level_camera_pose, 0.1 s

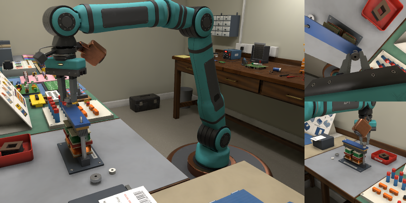R -257 228 739, 0 100 0, -96 0 27, 25. Base. Camera 390, 0 31 95, 100 -1 0
R436557435500600500404500527025 B500500500

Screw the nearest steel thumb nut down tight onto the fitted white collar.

R436557435501600500411500546021
